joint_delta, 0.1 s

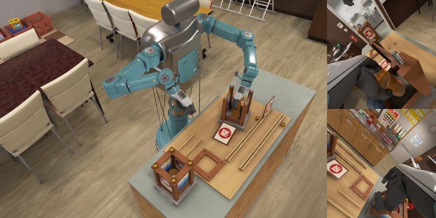R joints 87 89 -66 131 75 -75 44, 401 -360 1156, 0 0 -100, 100 0 0, 18, tips 17 24 107, 17 70 108, 6 44 75. L joints 76 26 -88 82 94 -51 -34, 486 28 948, -1 2 -100, -13 99 2, 49, tips 14 -13 124, 21 -78 125, 4 -77 125. Torso joints 380. Base. Camera 971 -1005 2101, -52 45 -73, 73 68 -10

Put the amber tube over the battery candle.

R500500500500500500500501t500500500i500501500m500500500 L495498500495498503496485t501493499i501504499m500503499
